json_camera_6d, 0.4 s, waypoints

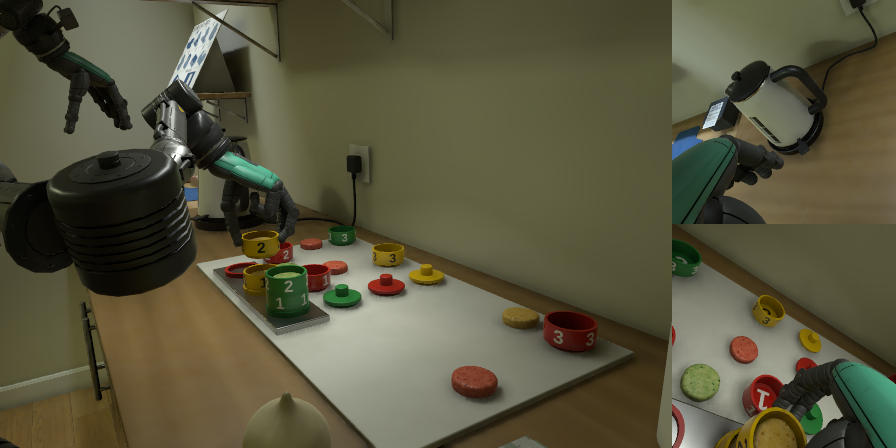R -117 17 777, 5 97 24, 96 -11 27, 49, tips 14 15 124, 25 79 125, 7 79 125, -10 42 56, -22 42 51. L -444 -185 949, 4 97 24, -51 22 -83, 96, tips 15 12 123, 21 -106 124, 4 -106 125, -13 -107 122, -28 -104 102. Base. Camera 305, -4 -97 -24
{"right": {"position": [-0.117, 0.017, 0.777], "rotation": [-0.285, -0.217, 0.934, 0.957, -0.112, 0.267], "gripper": 0.049, "thumb": [0.014, 0.015, 0.124], "index": [0.025, 0.079, 0.125], "middle": [0.007, 0.079, 0.125], "ring": [-0.010, 0.042, 0.056], "little": [-0.022, 0.042, 0.051]}, "left": {"position": [-0.444, -0.185, 0.949], "rotation": [0.858, 0.093, -0.505, -0.512, 0.225, -0.829], "gripper": 0.096, "thumb": [0.015, 0.012, 0.123], "index": [0.021, -0.106, 0.124], "middle": [0.004, -0.106, 0.125], "ring": [-0.013, -0.107, 0.122], "little": [-0.028, -0.104, 0.102]}, "base": [0.000, 0.000, 0.000]}

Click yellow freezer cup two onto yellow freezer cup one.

{"right": {"position": [-0.117, 0.026, 0.778], "rotation": [-0.285, -0.215, 0.934, 0.958, -0.109, 0.267], "gripper": 0.034, "thumb": [0.020, 0.060, 0.108], "index": [0.022, 0.054, 0.119], "middle": [0.006, 0.055, 0.118], "ring": [-0.010, 0.043, 0.056], "little": [-0.021, 0.042, 0.051]}, "left": {"position": [-0.443, -0.185, 0.949], "rotation": [0.858, 0.093, -0.505, -0.512, 0.225, -0.829], "gripper": 0.096, "thumb": [0.015, 0.012, 0.123], "index": [0.021, -0.106, 0.124], "middle": [0.004, -0.106, 0.125], "ring": [-0.013, -0.107, 0.122], "little": [-0.028, -0.104, 0.102]}, "base": [0.000, 0.000, 0.000]}
